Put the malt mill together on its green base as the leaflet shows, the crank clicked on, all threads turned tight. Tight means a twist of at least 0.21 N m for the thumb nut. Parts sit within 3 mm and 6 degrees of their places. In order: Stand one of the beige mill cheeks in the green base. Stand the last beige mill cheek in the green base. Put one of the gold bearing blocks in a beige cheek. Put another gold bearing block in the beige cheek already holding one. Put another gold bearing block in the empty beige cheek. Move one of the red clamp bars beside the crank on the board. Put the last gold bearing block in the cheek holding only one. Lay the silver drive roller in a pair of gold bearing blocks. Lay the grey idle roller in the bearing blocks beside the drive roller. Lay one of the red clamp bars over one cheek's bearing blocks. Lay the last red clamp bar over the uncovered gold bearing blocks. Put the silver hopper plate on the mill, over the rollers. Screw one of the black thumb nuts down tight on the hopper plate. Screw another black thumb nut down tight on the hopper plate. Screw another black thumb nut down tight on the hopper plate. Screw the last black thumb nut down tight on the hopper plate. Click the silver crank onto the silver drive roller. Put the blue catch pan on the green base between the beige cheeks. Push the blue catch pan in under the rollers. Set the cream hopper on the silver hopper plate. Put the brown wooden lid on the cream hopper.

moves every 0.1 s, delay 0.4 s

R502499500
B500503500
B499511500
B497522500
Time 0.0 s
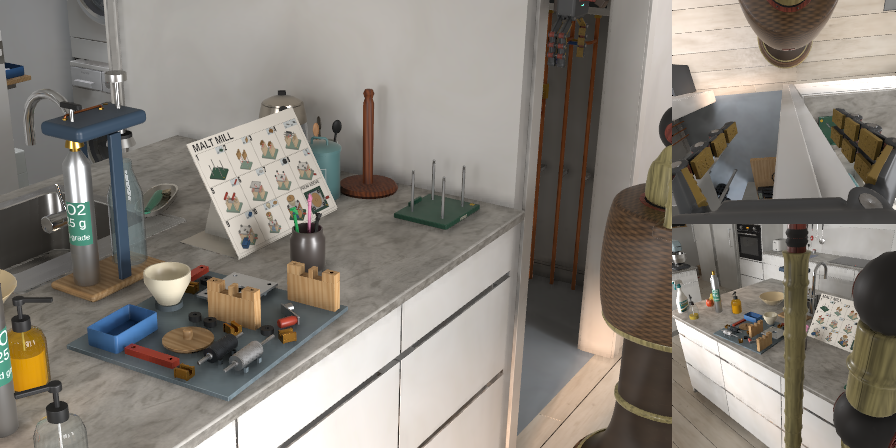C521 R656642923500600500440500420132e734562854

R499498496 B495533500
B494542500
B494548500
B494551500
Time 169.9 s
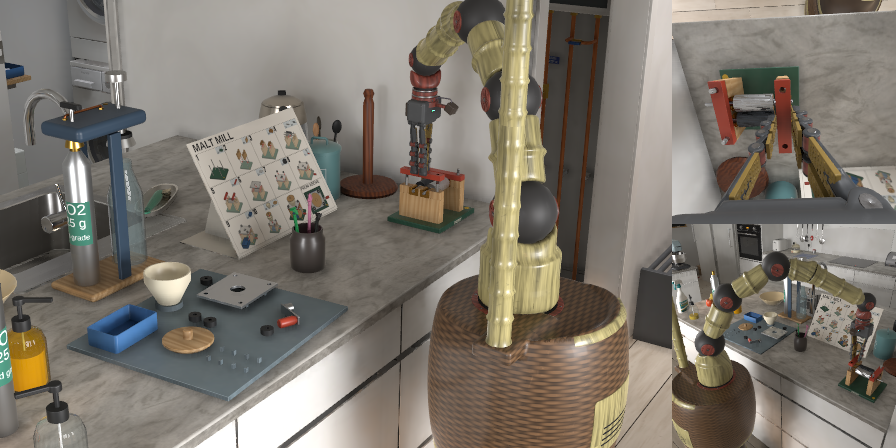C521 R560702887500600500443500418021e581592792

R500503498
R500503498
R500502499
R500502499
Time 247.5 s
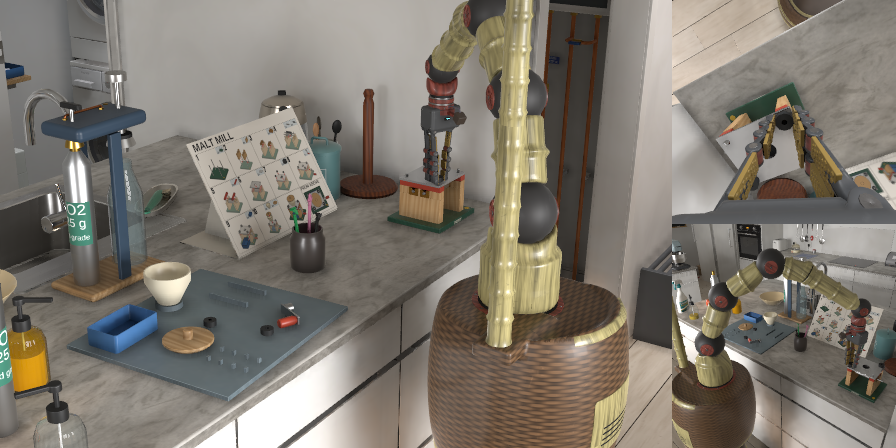C521 R569705881500600500411500455026e585589788

R500499497500560499500
R499499497500559499500
R499499498500559500500
R499499498499560500500
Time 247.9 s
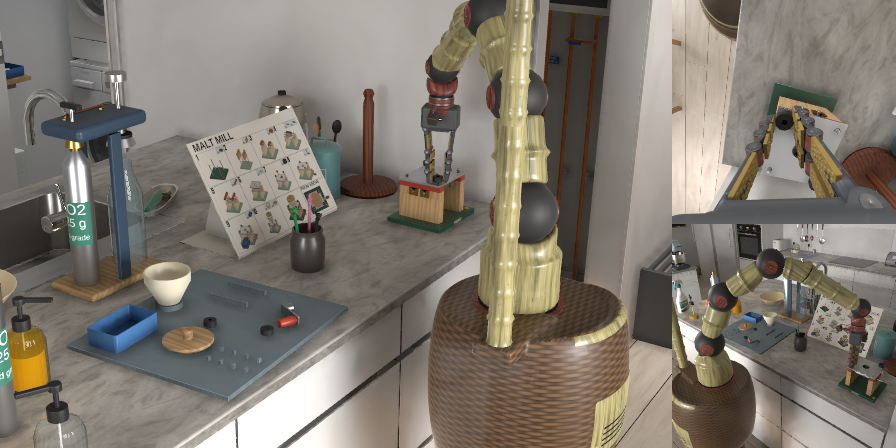C521 R570705881500600500408500540026e585588787

R499499498499560500500
R499499498500559500500
R499499499500559500500
R499498499500560500500
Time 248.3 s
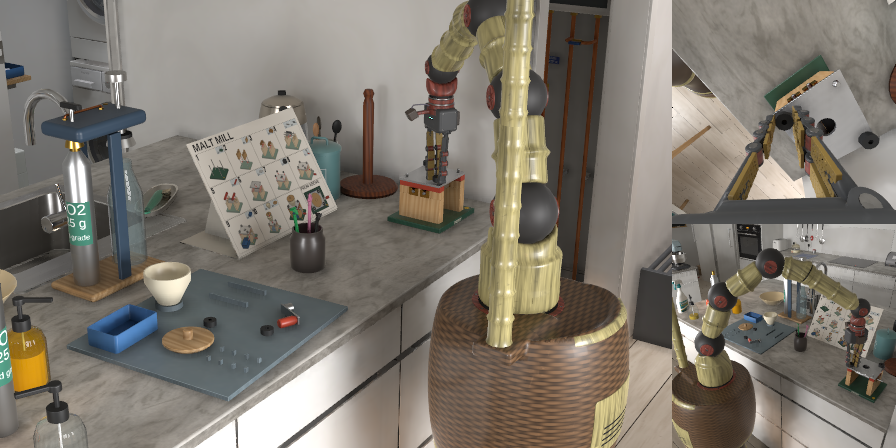C521 R570705880500600501472499596026e585588787

R500498499500556500510
R500498499500535500500
R500498499500513500500
hold
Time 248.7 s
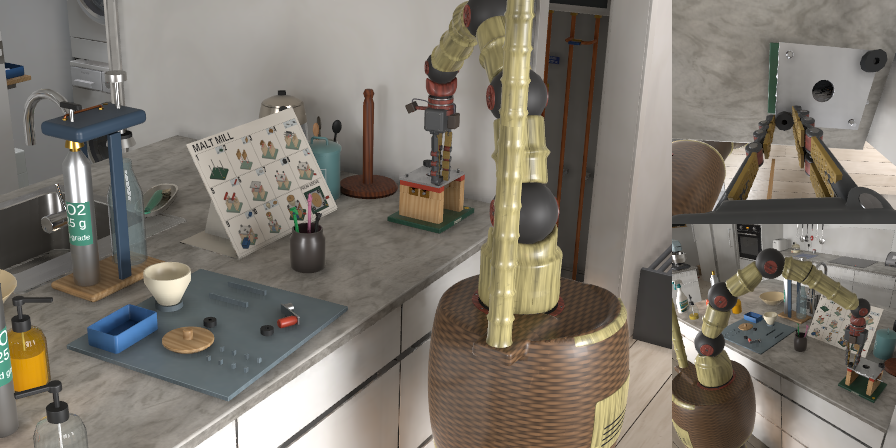C521 R569705880500600500556500583026e585589787

hold
hold
R500498498500496500500
R501498498500476500500
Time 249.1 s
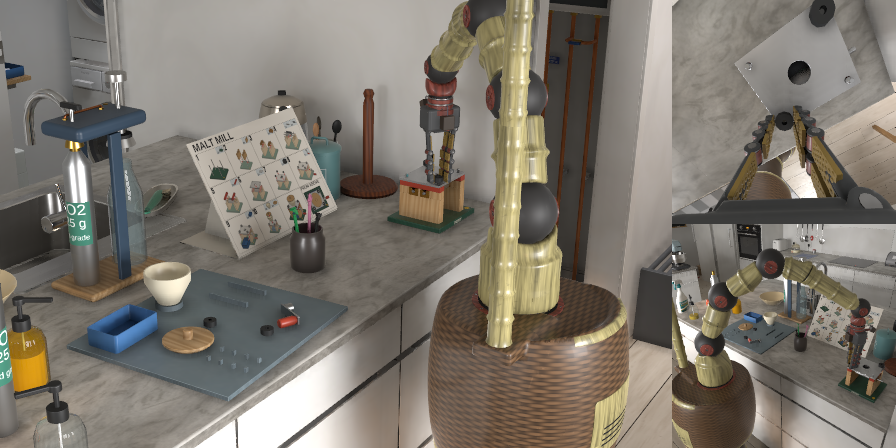C521 R569705880500600500591500542031e585589788

R501498498500453500500
R501498498500442500500
R500498498500440500500
R500498499500440501500
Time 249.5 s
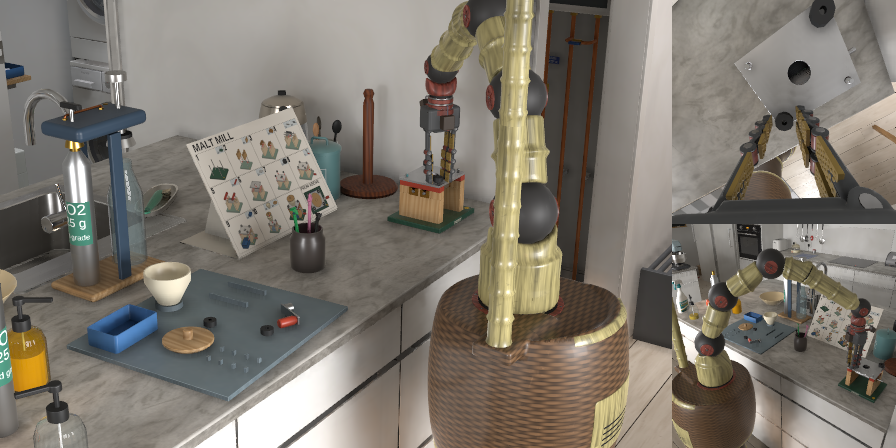C521 R569705880500600500590500544036e585589788

R500498499500440501500
R501498499500440500500
R500498498500440500500
R500498498500440500500
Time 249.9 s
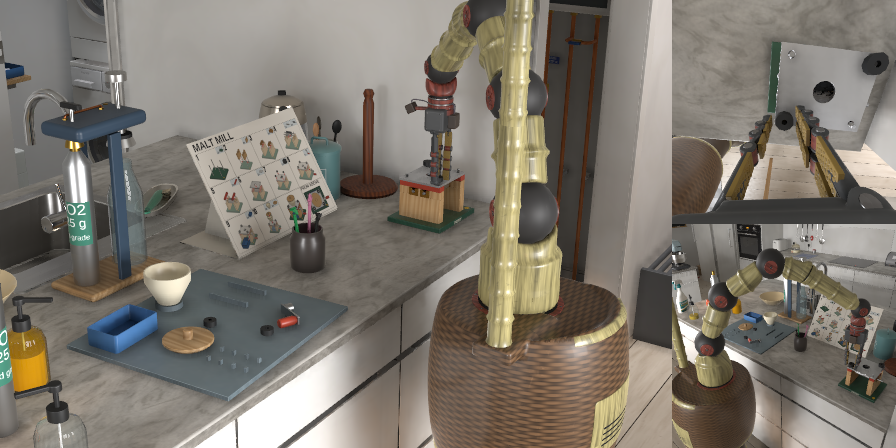C521 R569705880501600500544500590036e585589787

R500498498500440500500
R501498498500440500500
R500498499500440500500
R500498499500440500500
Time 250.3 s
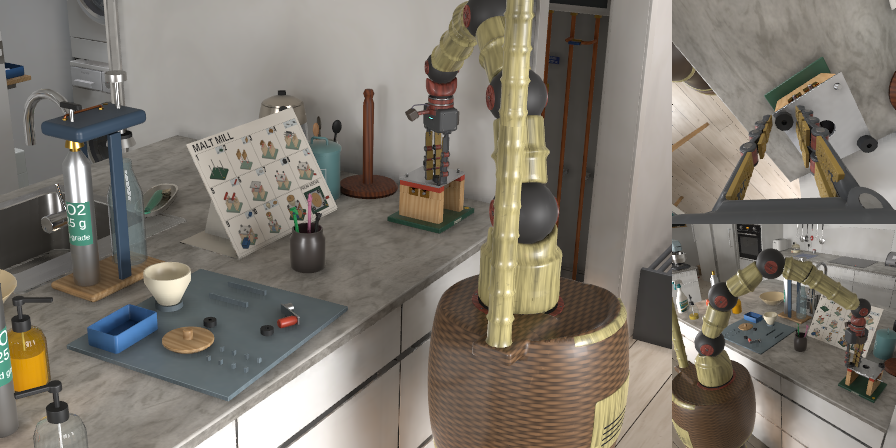C521 R569705880500600500448500585036e585589788

R500498499500440500500
R501499498500441500500
R501498498500441500500
R500498498500440500500
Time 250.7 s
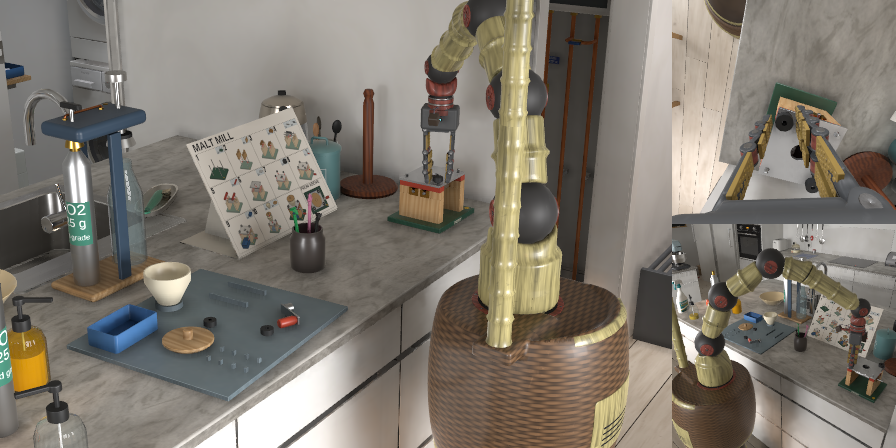C521 R569705880500600500401500514036e585589787

R500498499500440500500
R500498499500440500500
R500498499500440500500
R500498498500440500500
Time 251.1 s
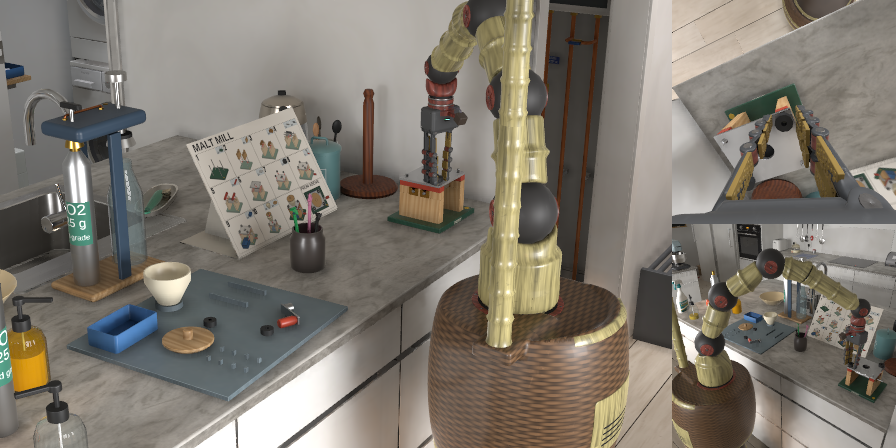C521 R569705880500600500426500432036e585589787

R500498498500440500500
R500498498500440500500
R500498498500440501484
R500498498500440501500
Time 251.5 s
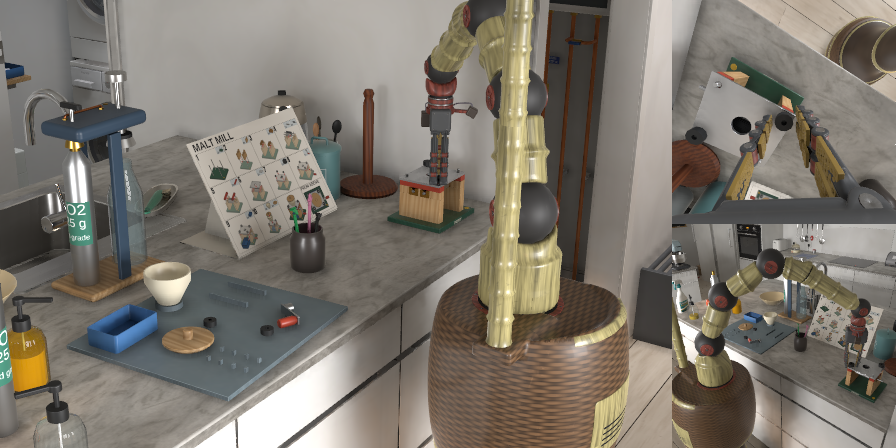C521 R569705880501600500506500400036e585589788

R501498499500444500500
R501498499500465500500
R500498498500487500500
hold
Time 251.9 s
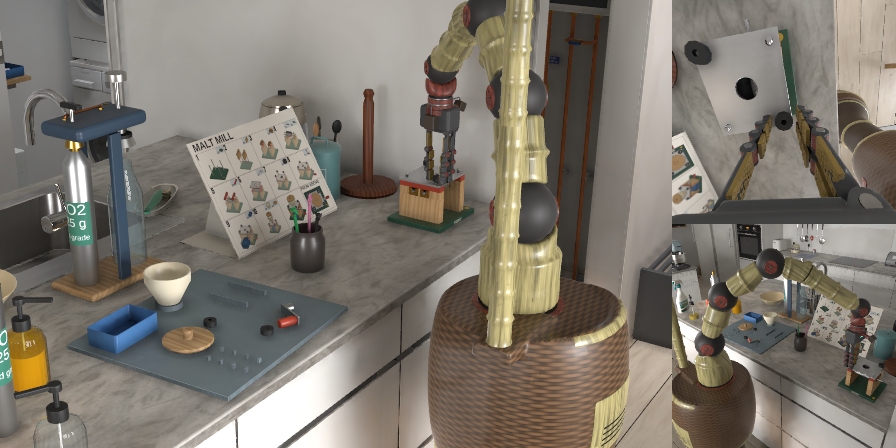C521 R569705880500600500581500442036e585589787

hold
R501498498500525500491
R501498498500550500500
R501498498500560500500
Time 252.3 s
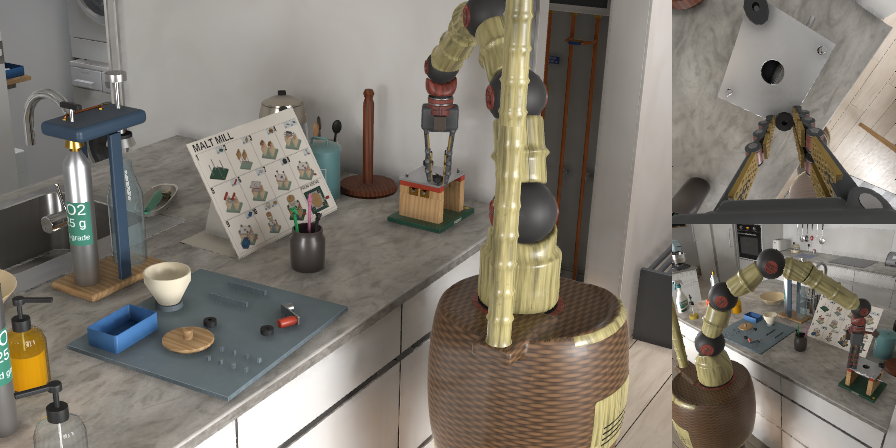C521 R569705880500600500600500492027e585589788

R501498497500561499500
R501498497500561499500
R501498497500561500500
R500498497500561500500
